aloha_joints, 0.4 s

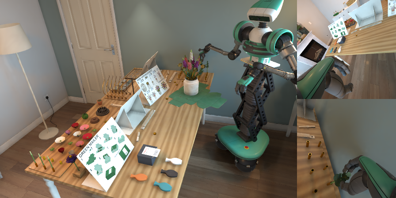R joints -9 19 71 84 2 -65 22, 103 -756 171, 0 1 -100, 1 -100 -1, 22, tips 15 28 125, 24 67 125, 7 64 126, -9 41 66, -21 39 59. L joints -5 48 6 126 39 -79 23, 418 319 325, 0 0 -100, -100 0 0, 28, tips 15 -25 124, 24 -68 126, 6 -69 125, -10 -40 66, -21 -39 60. Torso joints 448. Base. Camera 1466 1471 1152, -24 -83 -50, -94 32 -9
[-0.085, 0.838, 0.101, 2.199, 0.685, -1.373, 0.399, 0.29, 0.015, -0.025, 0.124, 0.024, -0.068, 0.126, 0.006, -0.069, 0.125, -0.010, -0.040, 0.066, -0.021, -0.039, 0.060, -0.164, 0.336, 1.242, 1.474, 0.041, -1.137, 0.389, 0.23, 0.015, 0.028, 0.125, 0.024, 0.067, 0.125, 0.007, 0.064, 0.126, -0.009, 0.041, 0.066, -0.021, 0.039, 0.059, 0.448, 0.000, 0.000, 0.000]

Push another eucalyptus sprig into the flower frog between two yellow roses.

[-0.085, 0.838, 0.101, 2.199, 0.684, -1.373, 0.400, 0.29, 0.015, -0.025, 0.124, 0.024, -0.068, 0.126, 0.006, -0.069, 0.125, -0.010, -0.041, 0.066, -0.021, -0.039, 0.060, -0.164, 0.336, 1.242, 1.473, 0.041, -1.137, 0.389, 0.05, 0.016, 0.043, 0.120, 0.023, 0.061, 0.123, 0.006, 0.057, 0.123, -0.009, 0.041, 0.063, -0.021, 0.039, 0.056, 0.448, 0.000, 0.000, 0.000]
